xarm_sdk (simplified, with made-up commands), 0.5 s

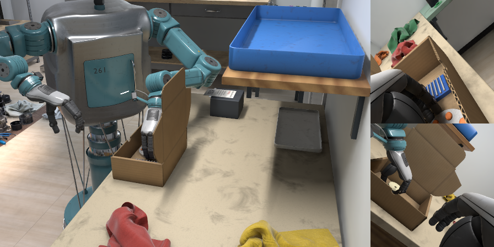R 473 -266 133, 19 15 -97, 78 57 25, 71, tips 15 4 125, 21 89 126, 4 90 125. L 546 -45 19, 4 -3 -100, -78 63 -5, 19, tips 15 -28 124, 21 -62 125, 4 -61 126. Base. Camera 1494 -510 621, -76 48 -43, 53 85 -1
right.set_servo_cartesian([473.3, -265.6, 133.3, 165.8, -0.3, 126.1])
right.set_gripper_position(625)
right.move_thumb(14.7, 4.2, 124.8)
right.move_index(20.8, 89.5, 125.7)
right.move_middle(4.0, 90.0, 125.4)
left.set_servo_cartesian([546.5, -45.1, 19.0, -177.2, 0.0, -128.9])
left.set_gripper_position(166)
left.move_thumb(15.3, -28.3, 124.4)
left.move_index(21.1, -62.5, 125.4)
left.move_middle(4.4, -61.5, 125.7)
base.move(0.0, 0.0, 0.0)

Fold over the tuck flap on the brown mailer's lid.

right.set_servo_cartesian([473.3, -265.6, 133.5, 165.8, -0.3, 126.1])
right.set_gripper_position(626)
right.move_thumb(14.8, 4.5, 124.8)
right.move_index(20.8, 90.1, 125.9)
right.move_middle(3.4, 90.5, 125.3)
left.set_servo_cartesian([527.7, -26.8, 110.5, -175.8, -0.1, -129.7])
left.set_gripper_position(294)
left.move_thumb(15.2, -22.4, 124.3)
left.move_index(21.2, -70.7, 125.3)
left.move_middle(4.3, -70.3, 125.7)
base.move(0.0, -0.2, 0.0)
